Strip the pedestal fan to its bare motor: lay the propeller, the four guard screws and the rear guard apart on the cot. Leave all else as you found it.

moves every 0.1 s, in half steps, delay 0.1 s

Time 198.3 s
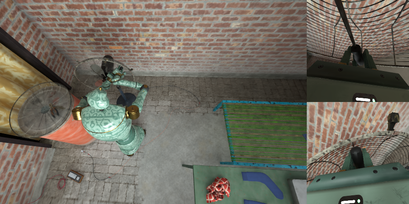C566 R402791479506524597561576477026e466803416 L392796477553483583468405500035e302828398

R497500498500494476500
R496500499498492472500e508476506
R496500499497492473505
R498500499500494480500
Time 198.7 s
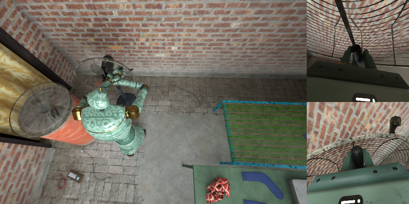C566 R402791478506524597569569478029e467800416 L391796476553482583468405500035e302828397

R498498499501498488505
R498498499501498491500
R498498499501498491500
hold
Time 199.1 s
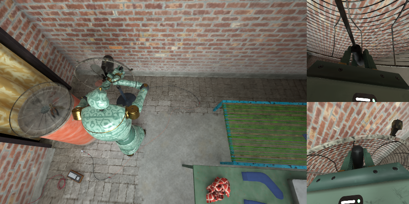C566 R402791478506524597574564479031e467799417 L391796476553482583468405500035e302828398

R500498500500498493500
R498498499502494484500
R498498499500492476500 L498502499504500508500
R497498498500492470505
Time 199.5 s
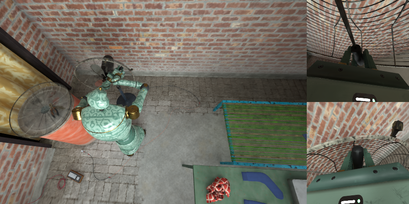C566 R402791478505523597578560481032e468798417 L391796476553482583468405500035e302828397

R497498498501492468500 L497502500504500508500
R498500499500492476505
hold
R500498500501498491505 L497502500
